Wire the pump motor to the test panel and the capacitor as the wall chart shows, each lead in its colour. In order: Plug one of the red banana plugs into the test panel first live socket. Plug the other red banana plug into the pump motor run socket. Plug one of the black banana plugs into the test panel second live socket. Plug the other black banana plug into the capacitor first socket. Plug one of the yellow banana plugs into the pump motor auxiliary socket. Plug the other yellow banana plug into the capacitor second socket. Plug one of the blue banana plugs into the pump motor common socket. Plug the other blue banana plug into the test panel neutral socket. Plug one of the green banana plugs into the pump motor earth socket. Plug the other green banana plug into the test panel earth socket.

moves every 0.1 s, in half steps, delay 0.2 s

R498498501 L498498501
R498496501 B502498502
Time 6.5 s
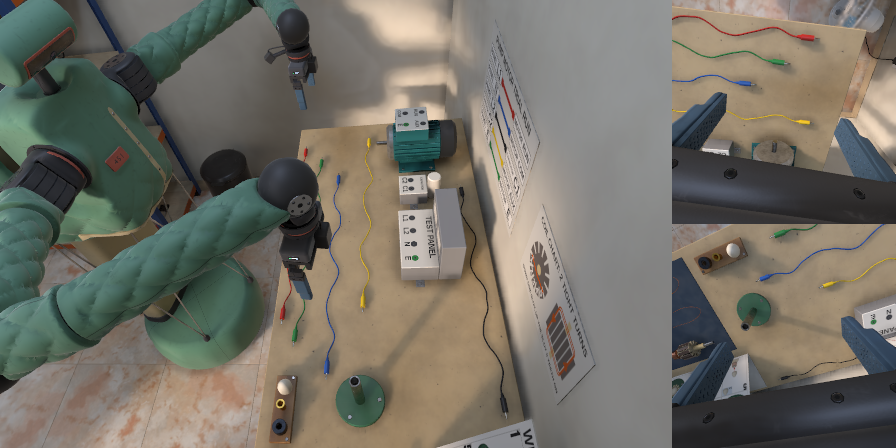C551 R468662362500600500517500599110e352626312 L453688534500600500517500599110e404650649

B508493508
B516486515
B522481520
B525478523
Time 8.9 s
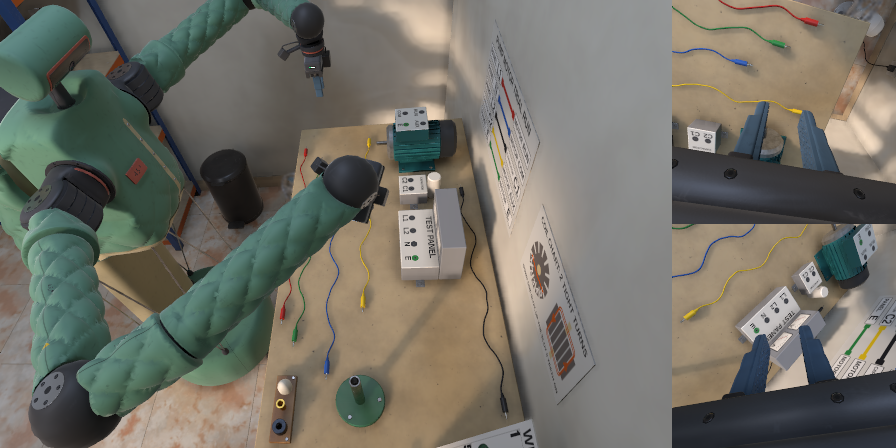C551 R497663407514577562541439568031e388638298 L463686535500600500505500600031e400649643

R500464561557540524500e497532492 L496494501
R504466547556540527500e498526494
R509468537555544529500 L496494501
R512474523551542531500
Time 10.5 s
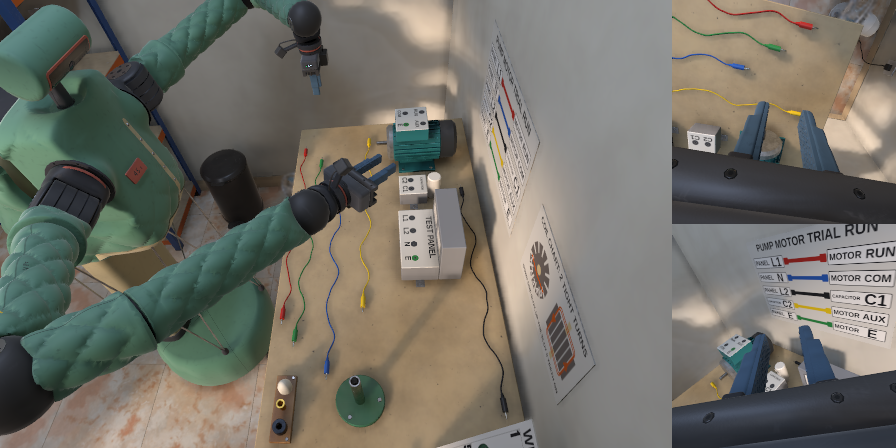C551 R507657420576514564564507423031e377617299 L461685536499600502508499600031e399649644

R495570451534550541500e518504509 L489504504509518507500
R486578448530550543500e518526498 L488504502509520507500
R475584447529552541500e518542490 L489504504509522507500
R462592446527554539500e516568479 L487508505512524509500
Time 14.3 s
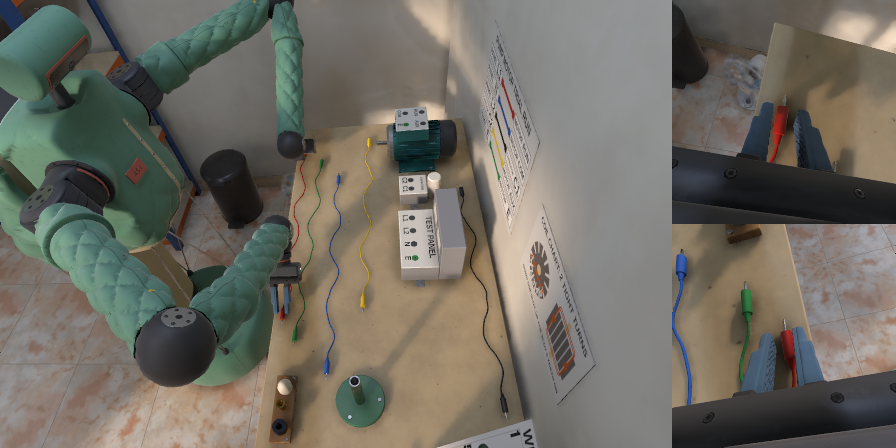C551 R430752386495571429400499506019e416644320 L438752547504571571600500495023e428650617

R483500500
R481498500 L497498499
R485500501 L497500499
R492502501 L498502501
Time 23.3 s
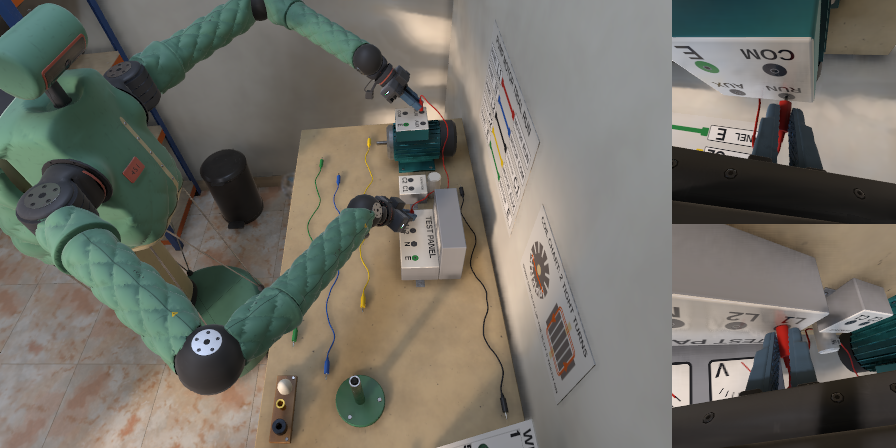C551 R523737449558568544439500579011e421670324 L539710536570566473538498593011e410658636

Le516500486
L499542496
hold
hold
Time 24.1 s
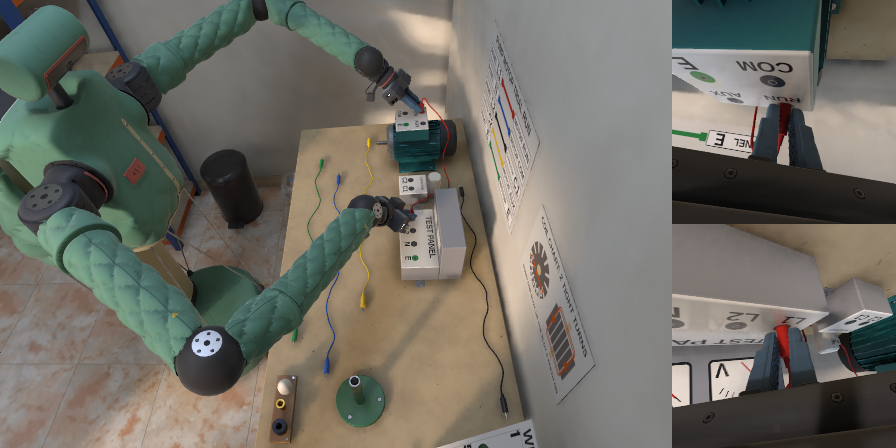C551 R523737449558568545439500579011e421670324 L540713536569567472538499592011e410657636

R497496497 L493494498
R497494497 L493492498
R497494497500500500511 L493492498501500502511
R497496497e508498510 L493494498
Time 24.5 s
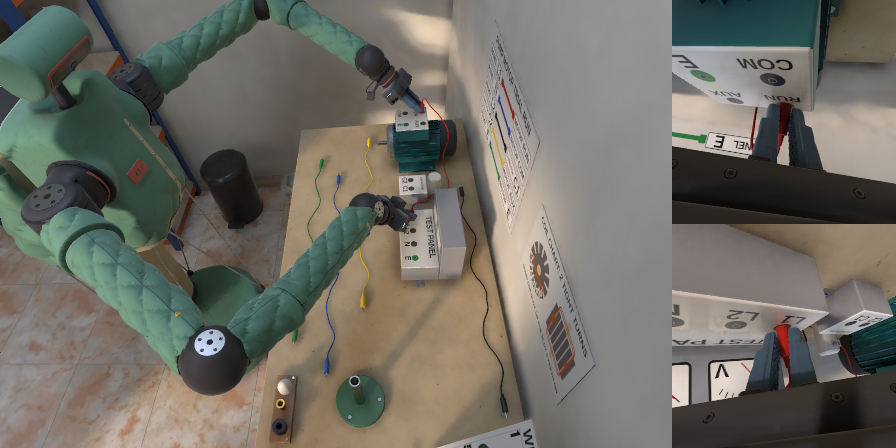C551 R523737449557570544439500579011e421669324 L540713536567569473538499592011e410657636

R497498497e508500510 L494496500
Re511502513
hold
hold
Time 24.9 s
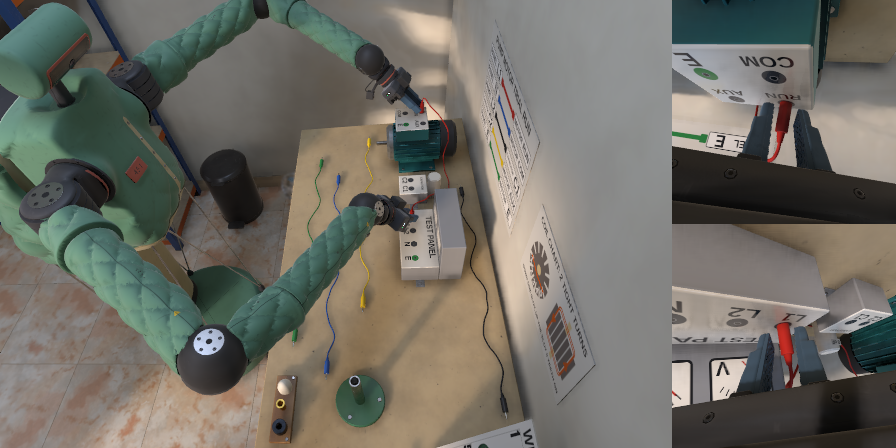C551 R523737449556570544439499579022e421668324 L539712536567569473538499592022e410655636

hold
L497498497
hold
hold
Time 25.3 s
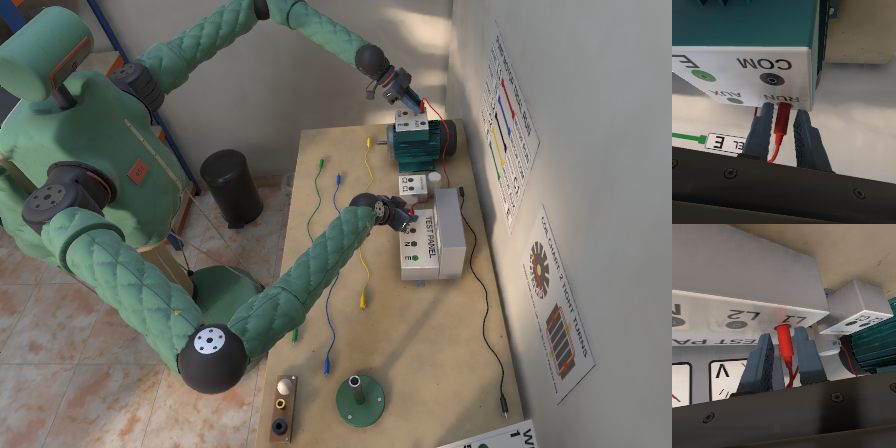C551 R523737449556570544439499579022e421668324 L539712536567569473538499592022e410657636

hold
R490494491498500501500 L488492502502502499500
R480488479496500501500 L476486504504504501500
R471478459486496503500 L466478501512510504500
R467474437473492507500 L462476494520518510500e509470490
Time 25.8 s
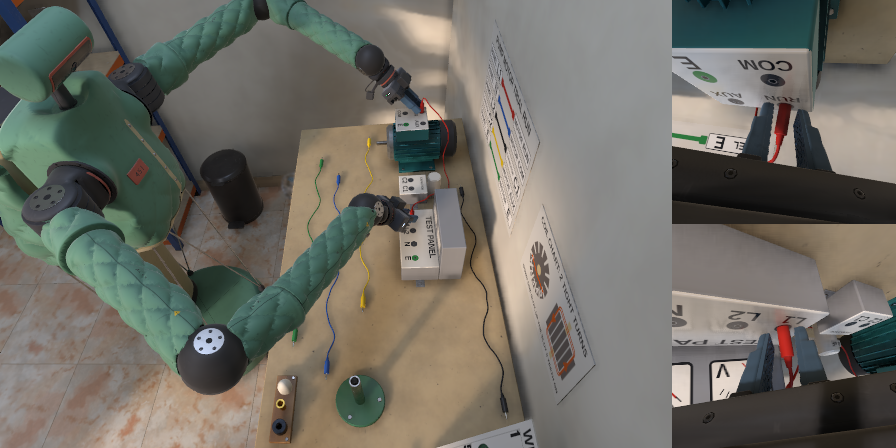C551 R522737448556570543439500579022e420667323 L538712536567570473539499592022e409656637

R477476411462488513500 L472478482529526515500
R486480388455486518500 L484480467534532518500
R502486372455486518500e490448495 L499490454536532519500
R515490374458488515529e493458498 L511496447534528518516
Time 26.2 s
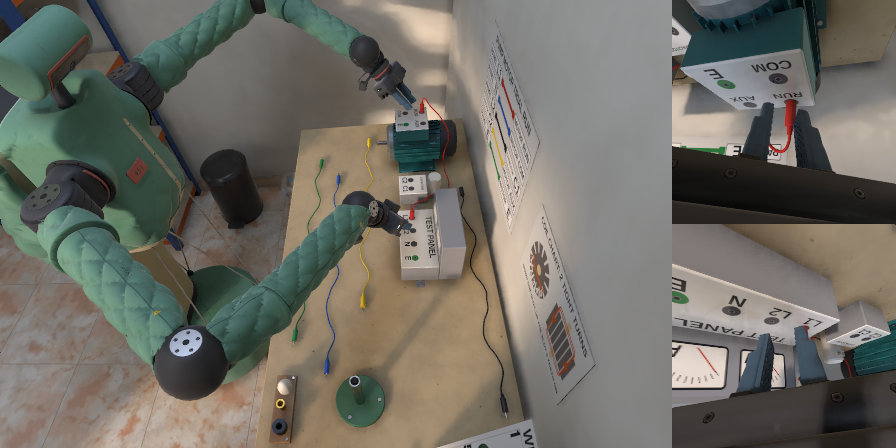C551 R516732432549582530433513573022e414653317 L531707534556579476554487583022e411648634

R524492375460488514500e499470504 L520500442529526515500
R529494373460488514500e505480509 L526504440528526513500
R533498376464490513500e511488513 L529508443528524513500
R538500379466492512500e517490519 L533510442526524512500
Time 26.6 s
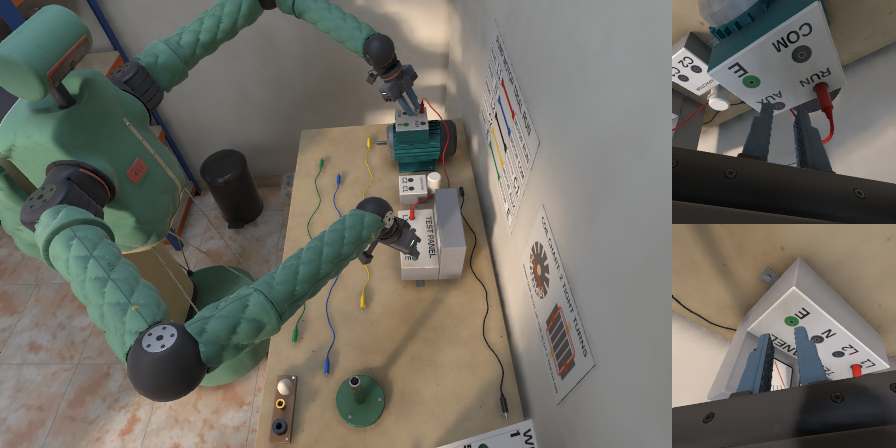C551 R520730408538592510426524562029e412646316 L534707524543589484571478567022e422643623

R541504382466492512500e524496526 L534516441525522510500
R545502382466490512500e527500529 L537520442526522512500
R548506383468490511500e530504532 L539524442526522512500
R550508383467490509500e537506538 L540528444525522510500
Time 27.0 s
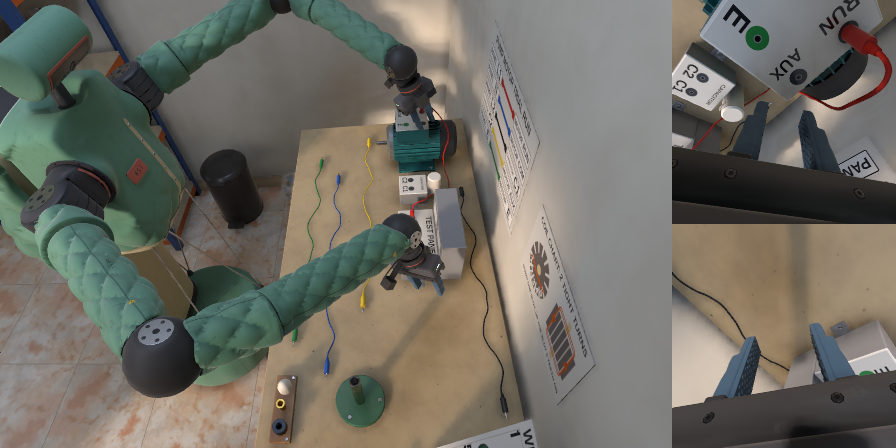C551 R528731382529595489419531549051e412642317 L542710512532595496584473548038e435639604

R549510387465490510500 L538534446525522510500
R551510391463490511500 L541538447526524512500
R554514390462490511500 L543546449528526513500
R556518389460488512500e557552559 L542556451530526513500e546548348
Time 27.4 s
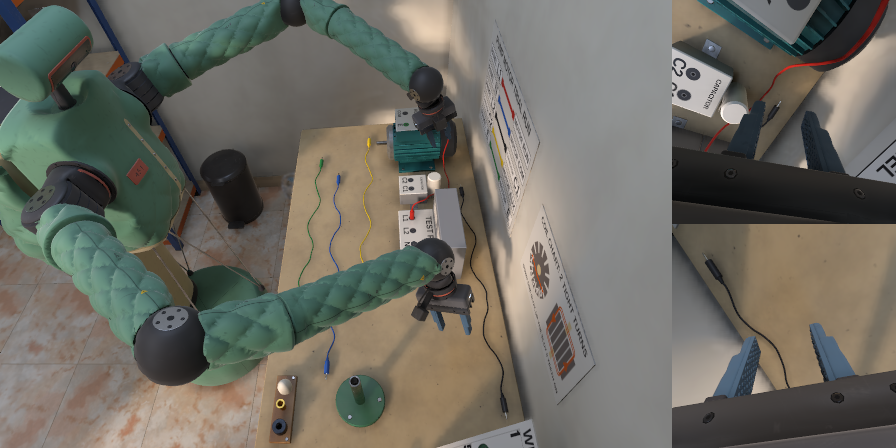C551 R539734356523592469413534535051e416642321 L551717499523597510593475528038e447640581

R551526399456486513500e560564568 L540572456532528514500e538562344
R547532409454486514500e562574574 L537580460533530516500e531580334
R536530439462488511500e556578567 L526580472528526513500
R519526464471492508500e540570554 L514568485522520507500
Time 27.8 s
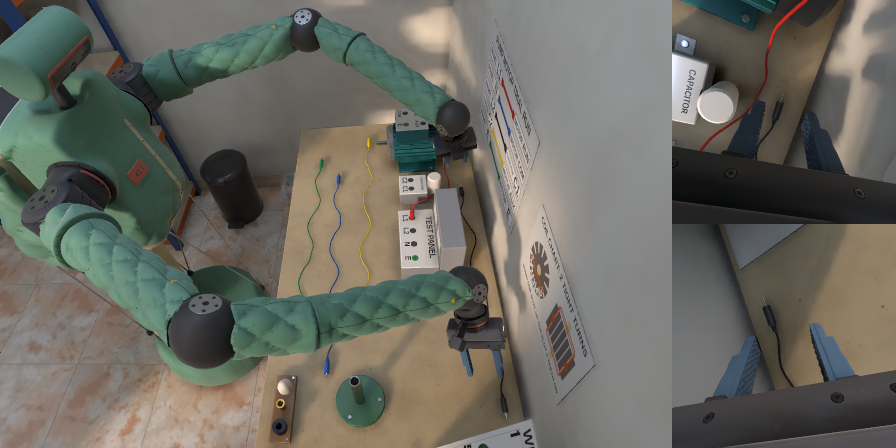C551 R553740330518579442406531514051e427652333 L562733486515594530599485499038e458651545

R507518485480494505500e531552546 L503552497513512502500
R499510498e523536536 L499530503
R496502501 L498514505500502500500
hold
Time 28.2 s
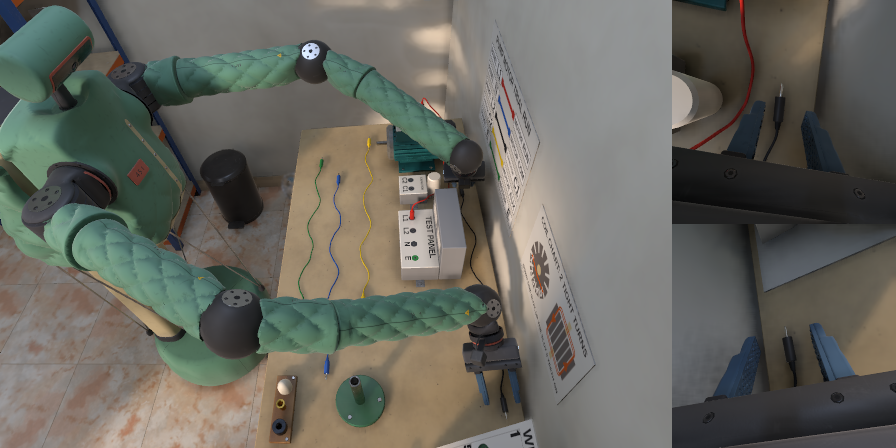C551 R557746322517569430404527504051e431658337 L565746482514590541599492485038e459658534

hold
hold
hold
hold
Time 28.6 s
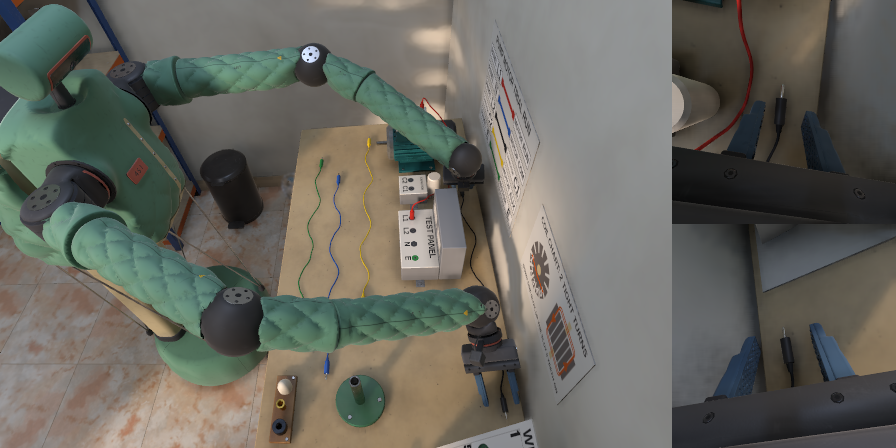C551 R557747322517568429404527503051e431659338 L565748482514590541598492484038e459660533

R498492505
R498492505
R498494505
hold
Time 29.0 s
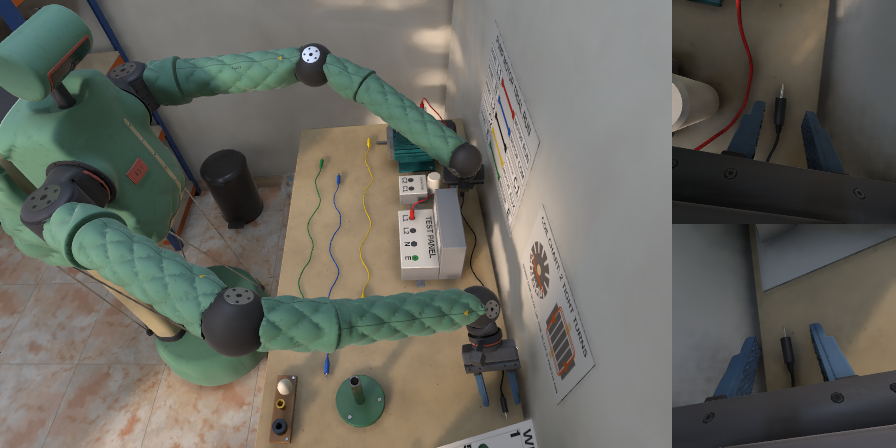C551 R557747322517568429404527503051e431658338 L565749482514590541598492484038e459660533

L496498501
hold
R496496501499500498492 L497498503500500500492
R498508501 L496510506
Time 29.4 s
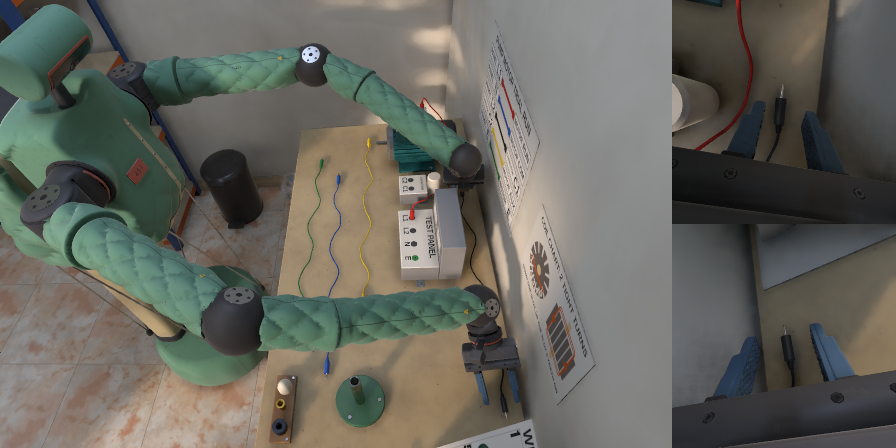C551 R557747323517568429404527503051e431658338 L565749482514590541598492484038e459660533

R498520501 L494522506
R497524503 L496526506
R496520501499500504500 L497520503
R492512501500500517500 L492512503501502504500
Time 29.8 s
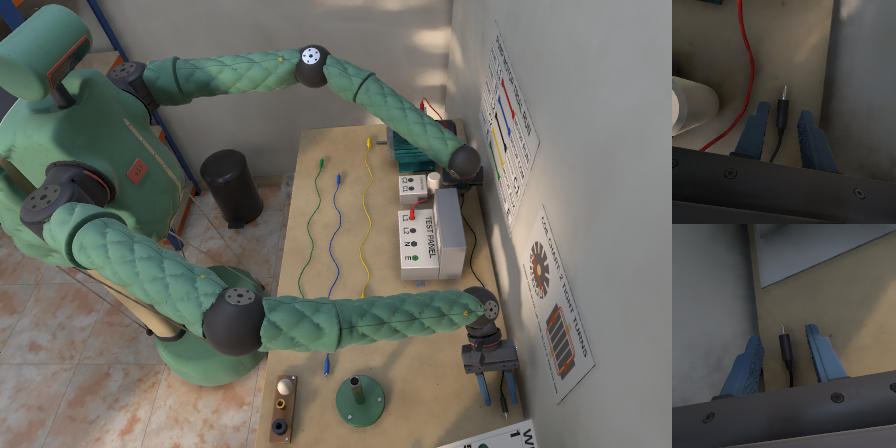C551 R557749322518568429404528503043e432660338 L565751483514590541598492484030e459662534

R486506503500500530500 L491502503501502508500
R482504504501500534500 L491498503501500510500
R484506502501500534500 L491500503501498510500
R490502501499500522500
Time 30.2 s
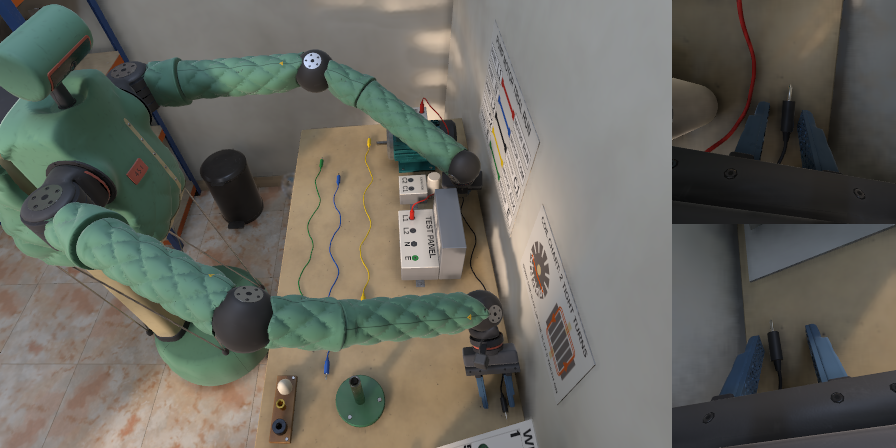C551 R556753323509570429401516503043e434664342 L564755483511590541599495484030e459664533

hold
hold
R497496503500500500460 L496498501500502500470
R497496503500500500460
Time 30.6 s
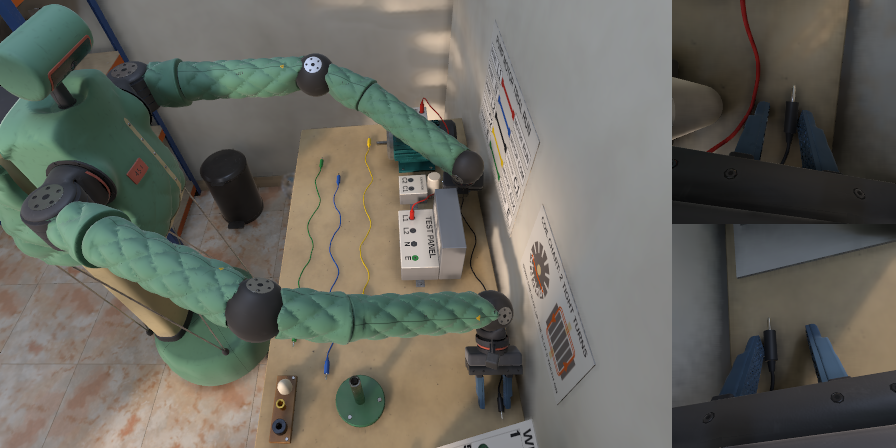C551 R554755322498570429400500503044e437667347 L563755483507591542599500484030e459666530

R497496503500500500460 L496498501500500500500
R496496501500500500473
L497498503
hold
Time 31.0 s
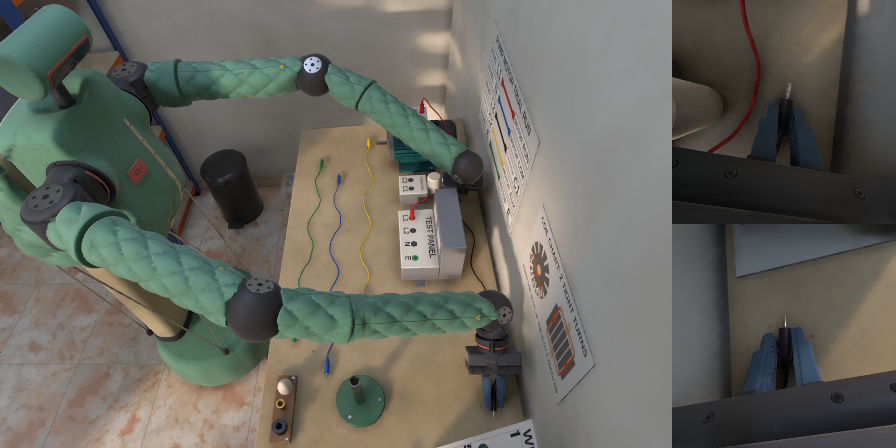C551 R554755323498571429400500503012e437667347 L563755483507591542599500484012e459666530

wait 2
R496484501 L497484503
R496468501e514504529 L497468503
R494442502 L496446501497498499500
R495418504 L494424502495496498500
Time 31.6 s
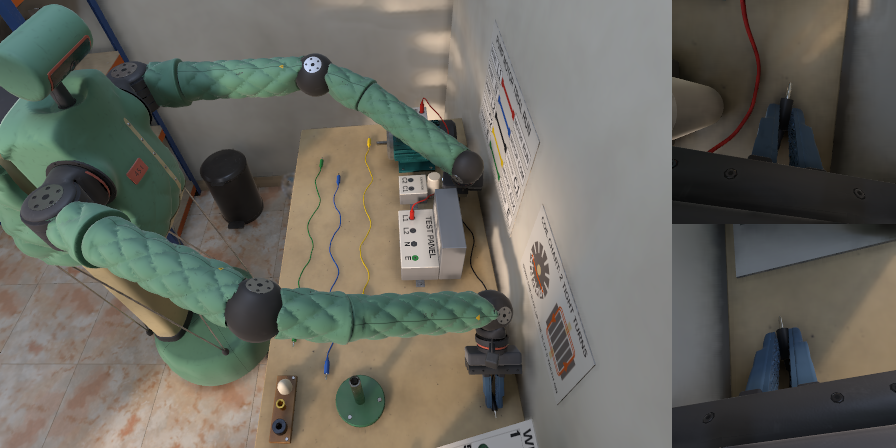C551 R554753323497571429400500503011e436665347 L563754483507591542599500484011e459664531

R491398503 L491400505490494495500e500462506
R487386507 L487388505483490493500e497450522
R484378510 L484378503478486491500e491450541
R481380513 L480382503473484488500e494460549
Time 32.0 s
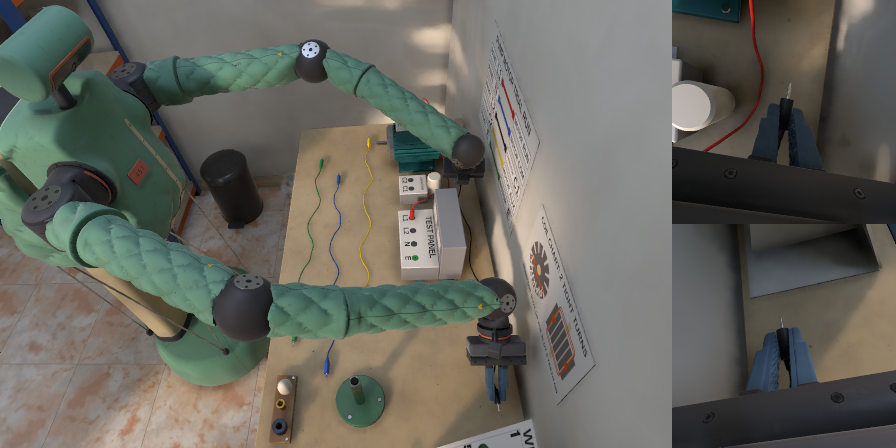C551 R554739323498571429400500503011e434656343 L563740483508592539599497486011e458656537

R477382519 L477384502470484487500e488462557
R473386524 L473388501470482487500e484464557
R468388530 L468388501468480488500e481472562
R465390540502502499500 L462390501466480487500e478476569
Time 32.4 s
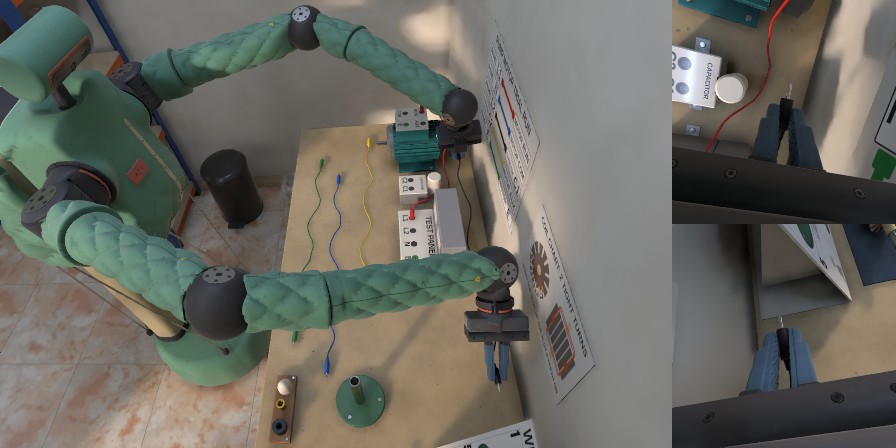C551 R550713326498571429400500503011e429641338 L559714483513597522599487499011e455640554

R462398554509506497500 L458402502463480485500e475480573
R457404566516510492500 L456406501460476482500
R455422577529514486500e487480492 L454420501458476483500
R454434592541520479500e484488484 L451432500455476482500
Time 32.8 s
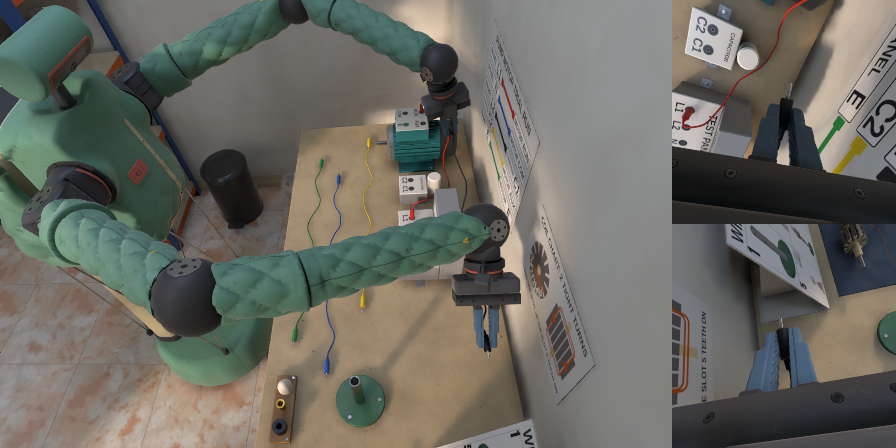C551 R543690334498573431400501504011e423628334 L551691483522598500596478518011e448630574

R456452603545522478500e488502483 L453450498457476481500
R460468614545522478500e493512486 L456464496457476481500
R462488621546522480500e497524486 L459482498457476481500
R467502624546520480500e500528487 L464496500460476482500
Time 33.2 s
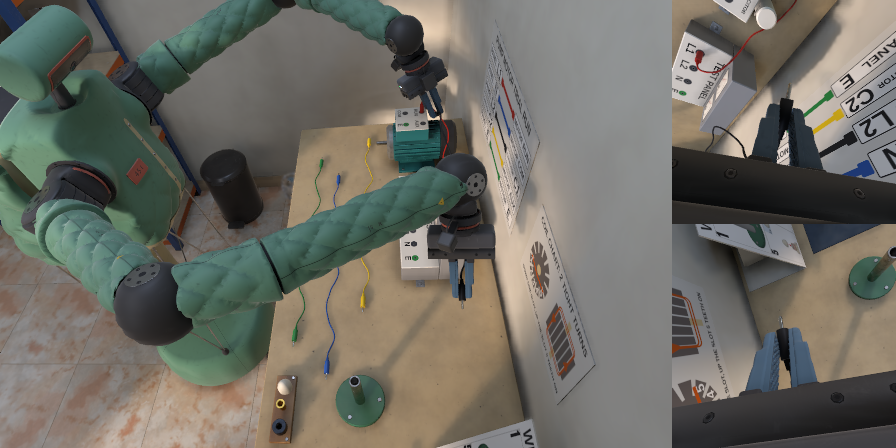C551 R532675357503590456403514522011e414623325 L540676483540587473585475546011e436630599

R474516624544520480500e503532490 L470510498461478484500
R476526625541520479500e508540493 L471522497462480484500
R480536624541518479500e510548492 L473532497462480484500
R484546618540516482500e513552495 L477540495465480485500
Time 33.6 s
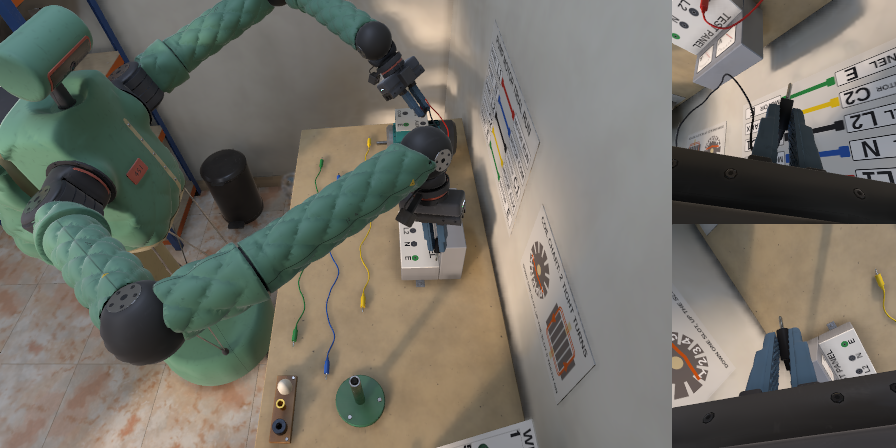C551 R526675380512598482410519539011e412626321 L533675482555573459574480565011e431635609

R487556615540518482500e516556498 L482550496467480484500
R489564608538518482500e517558500 L486556496467482484500
R493570600536516481500e518560502 L488564496473486488500
R493580596536516481500e518568502 L489572498480490492500
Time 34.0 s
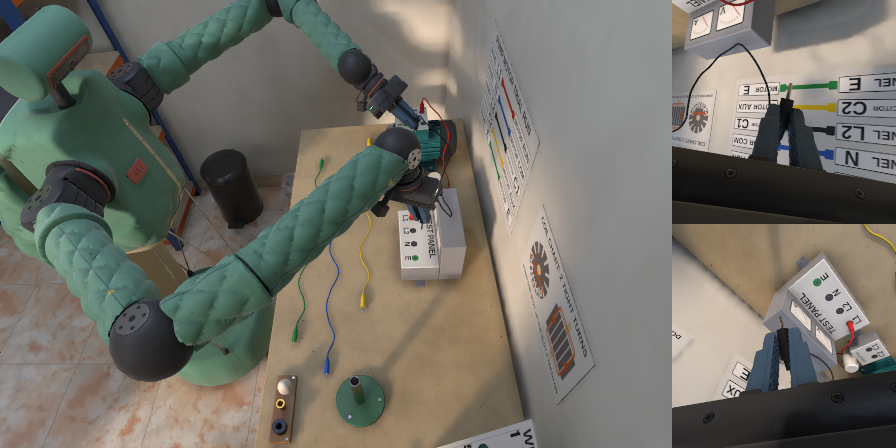C551 R523687408528596510420517558011e412637318 L529686481571551452560493580011e427655619

R494586585538516482500e518574504 L490578497490494495500
R497592575536516483500e516582503 L493584498
R499598562536516481500e511586500 L495588498
R498602549534514482500e507588502 L497590497e507538489
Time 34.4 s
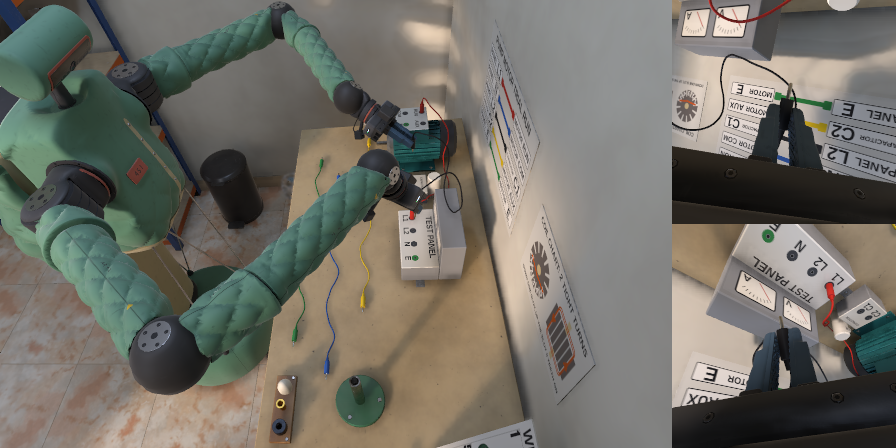C551 R522702426541587527429511569011e414646317 L527700481576542451554500584011e426669620

R497592535527510486500 L497584499e503566484
R497576520518508491500 L498568501e499570485
R495556510511506494500 L496550501e500548487
R495536504505502496500 L496530501499500498500e504524488
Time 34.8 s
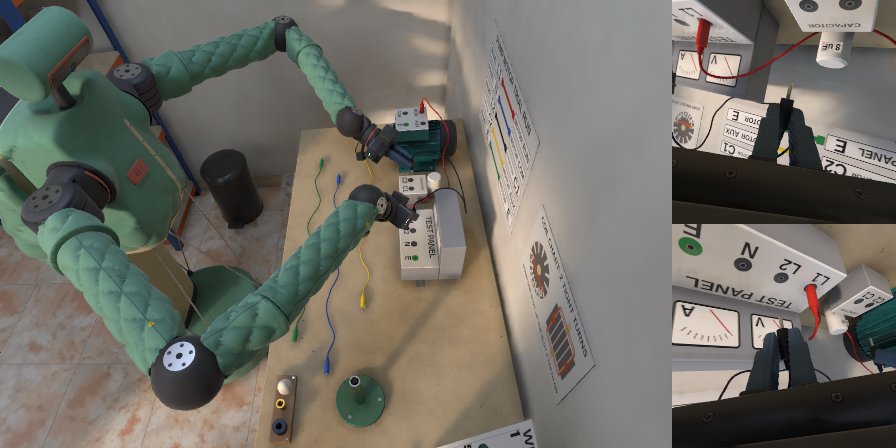C551 R523723437554574541437502578011e414663316 L527720480576542451554500584011e426682619

R498516501 L496514501e505514490
hold
R498498501 L498498501
hold
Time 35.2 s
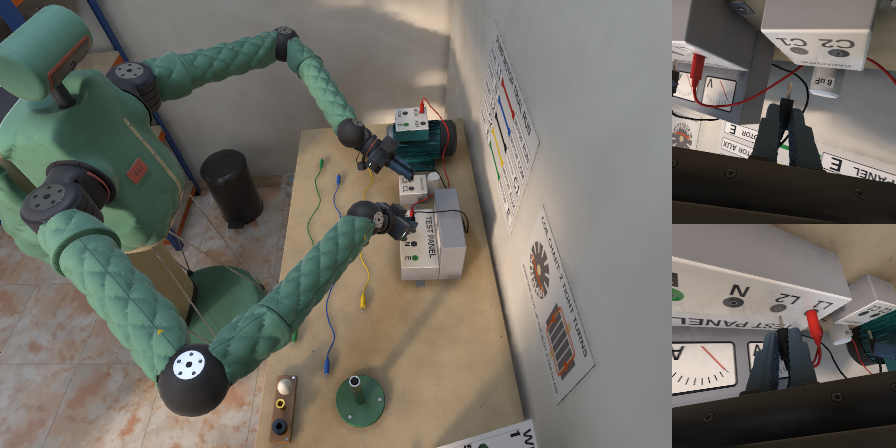C551 R522732438557570543439500579011e414669316 L526728480577541451554500584011e425688618

hold
hold
R497498499
L499496503
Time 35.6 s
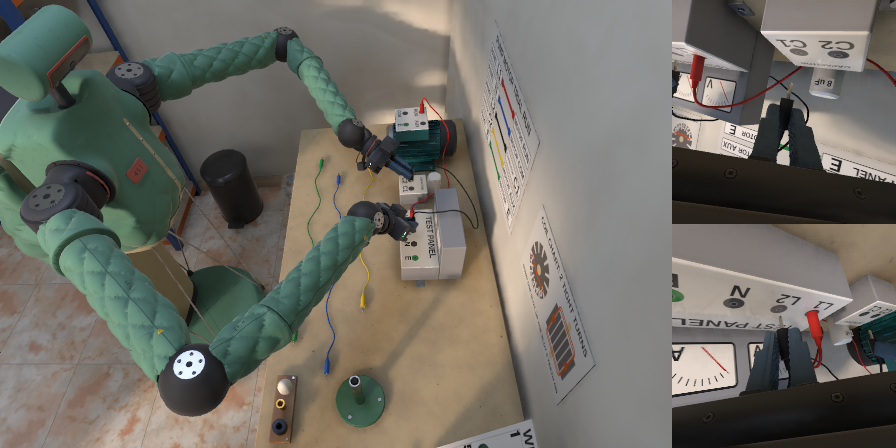C551 R522732438557570543439500579011e414669316 L526729480577541451554500584012e425688618

R497498499
hold
hold
hold
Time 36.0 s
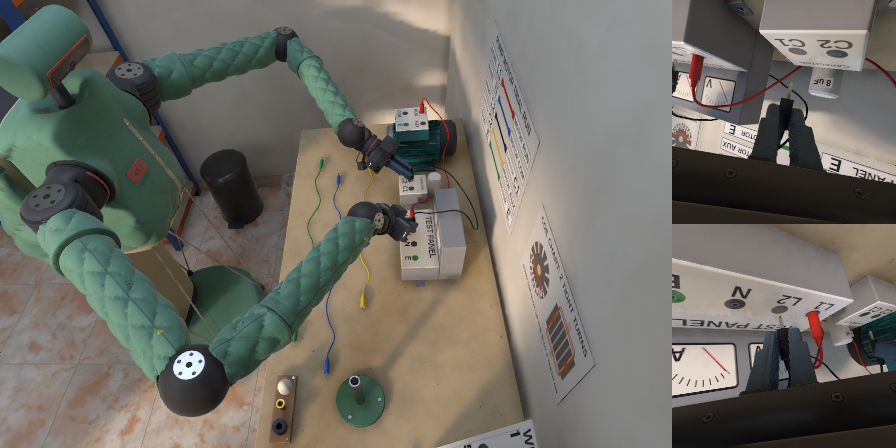C551 R522732437557570543439500579011e414669316 L527728481577541451554500584012e425688618

hold
hold
hold
hold
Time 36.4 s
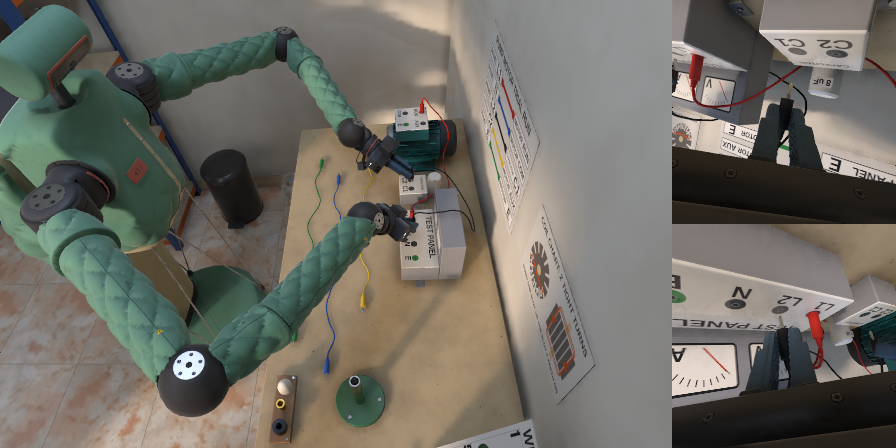C551 R522732437557570543439500579011e414669316 L527728481577541451554500584012e425688618

hold
R496498501 L498506501
R496500501 L497518499
L497522499
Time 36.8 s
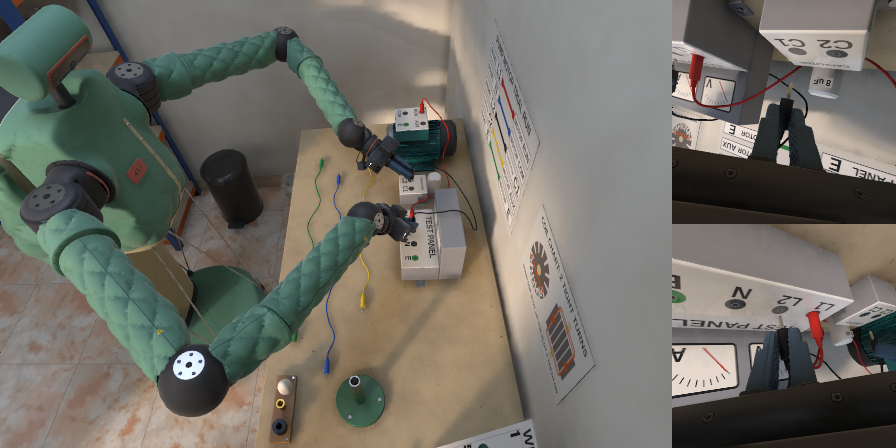C551 R522732437557570543439500579011e414669316 L527728481577541451554500584012e425688618

R498500501 L498520501
R498500501 L498516501
R496500501 L497510499
R496502501 L497506499
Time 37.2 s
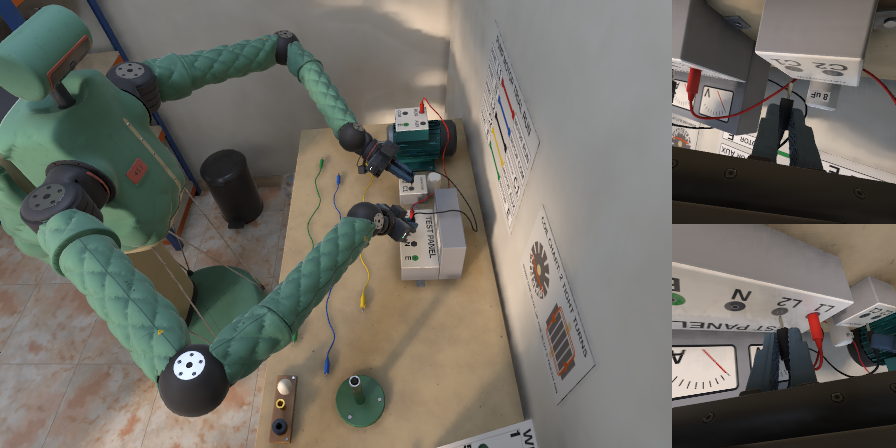C551 R522733438557570543439500579011e414670316 L527733481577541451554500584012e424691618

R497506499 L497506499
R498508501 L498508501
R498508501 L498508501
R498506501
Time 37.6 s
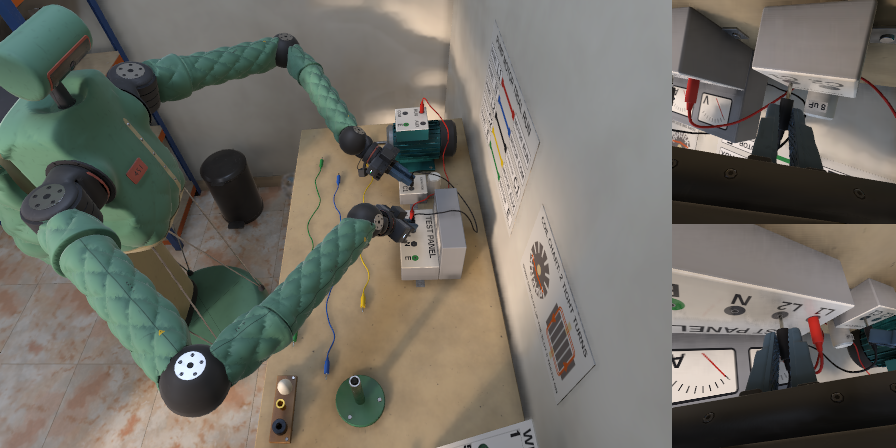C551 R522734438557570543439500579011e414670316 L527736480577541451554500584012e424693617

hold
hold
hold
R498508501 L499508498
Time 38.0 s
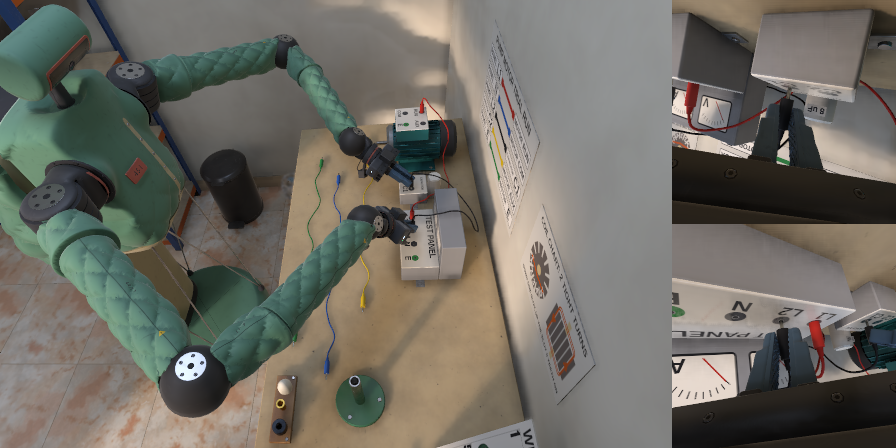C551 R522735438557570544439500579011e414671316 L526737481577541451554500584012e424694617

R498514501 L499514498
R498520501 L499518498e507510489
R498520501 L500520500e507508489
R498524501 L499524498
R498528501 L499526498
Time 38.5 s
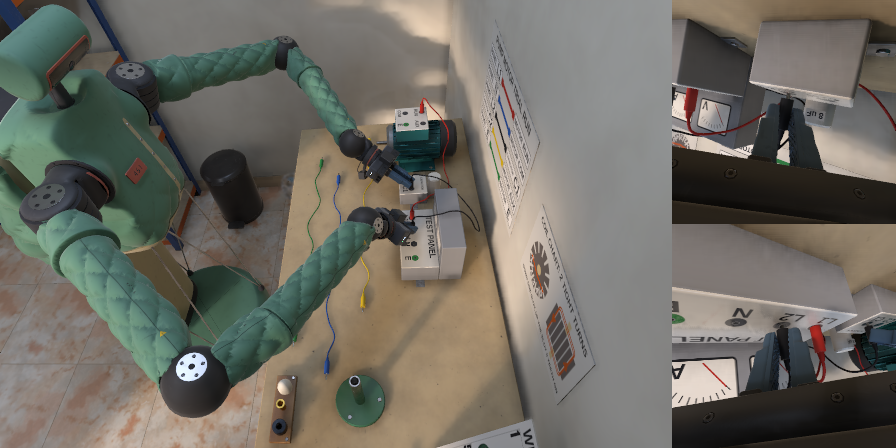C551 R522737438557569544439500579011e414673316 L526739481577540451554500584012e424696617

R498526501 L499522498
R498524501 L500524500
hold
R498526501
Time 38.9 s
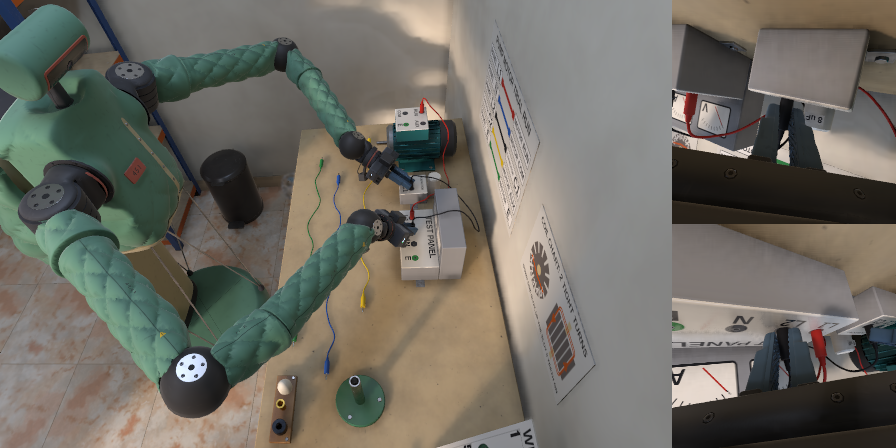C551 R522738438558568544439501579011e414674316 L526740481577539450554500584012e423698617

hold
hold
R498514501 L499514498
R498506501 L499504498
R498500501 L499498498
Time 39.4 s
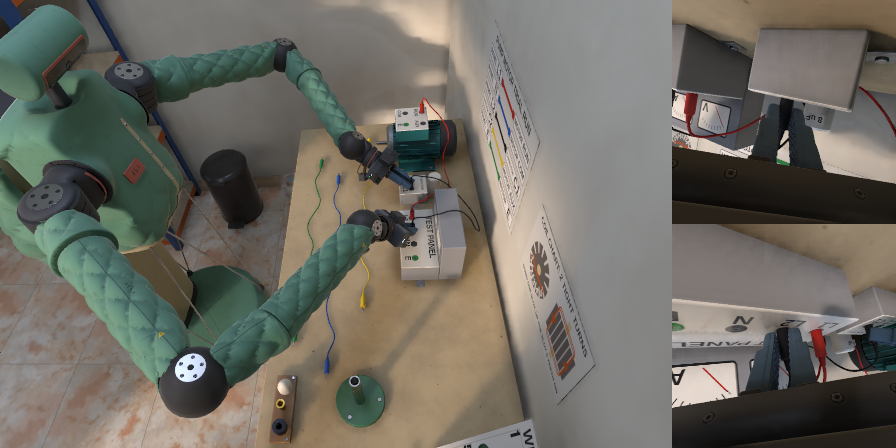C551 R522738438558568544439500579011e414674317 L526740481577539450554500584012e423698617

R498494501 L499494498
hold
R498494501500500500510 L499492498500500500511
R498496501 L499494498
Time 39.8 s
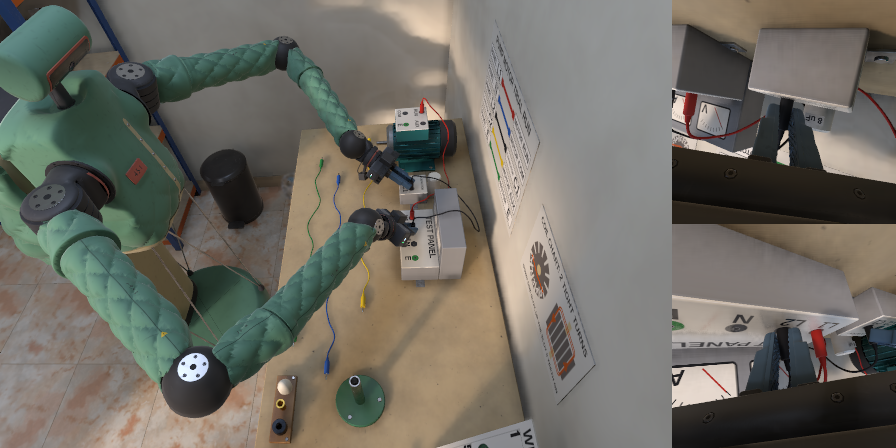C551 R522738438556570544439500579011e414673316 L526740481577541451554500584012e424696617

L499496498
R497498499
hold
R496498501
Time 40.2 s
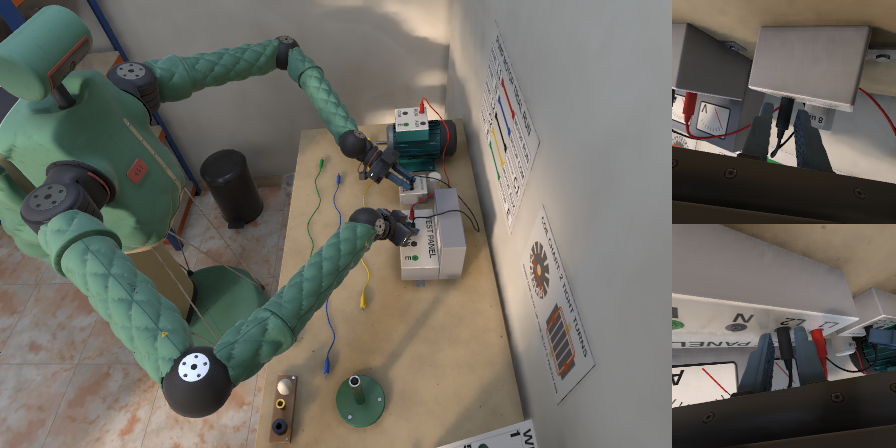C551 R522738438556570544439499579021e414673316 L527740480576541451554500584023e424695617

hold
hold
L498498501
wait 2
R489492493 L487494507502500499500
R480486486496500501500 L476490515504502501500
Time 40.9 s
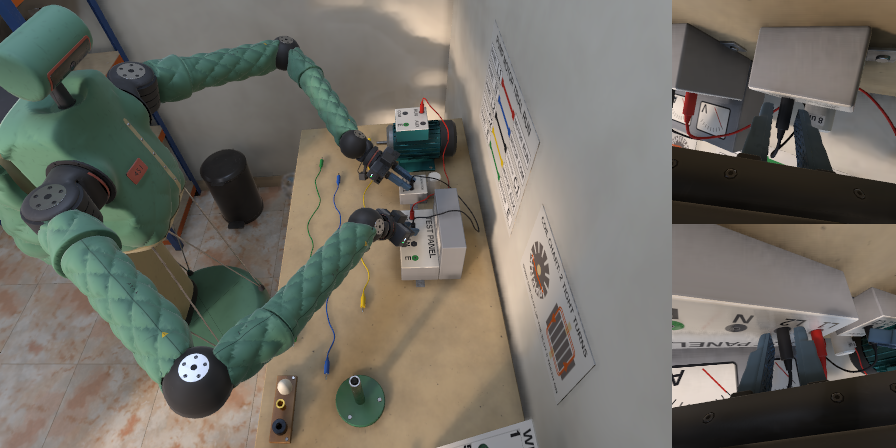C551 R522738438556570544439499579021e414673316 L527740480576541451554500584023e424696617

R471480478486494507500 L459484523515508505500e500448517
R467476473477488512500 L447480531525512510500
R467476471466484518500e516440516 L439474538536516517500e498410524
R468478469457482523500e527434529 L435472544543522521500e493422522
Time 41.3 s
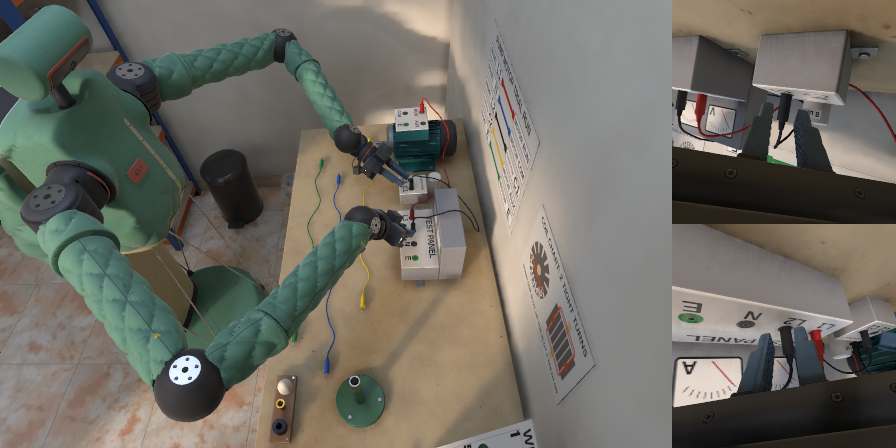C551 R518735434553575540437503577021e412670314 L520737484574547451557495582023e422690621

R472482468455480524500e534440537 L436470548547526524500e497414516
R475488466455480524510 L445474553547524524512
R474494462454480525500 L452474562548524521500
R470498457452478527500 L456478573550526523500
